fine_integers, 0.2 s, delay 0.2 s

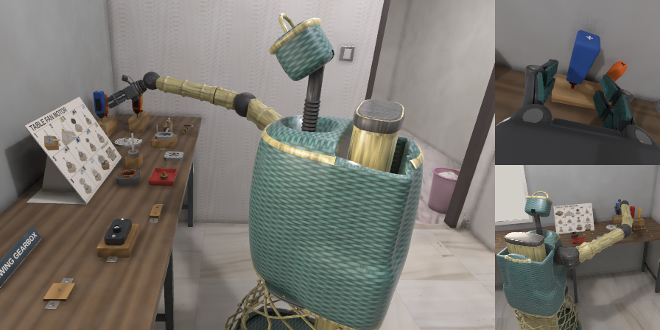R 1136 -367 983, 80 36 -49, 42 -91 1, 74. Base. Camera -164 948 1397, 36 -85 -38, -91 -41 6
113582,-36723,98306,-24834,-5542,-14654,7384,0,0,0

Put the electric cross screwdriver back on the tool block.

109915,-38463,100090,-25676,-5735,-13303,7846,-5,0,-2
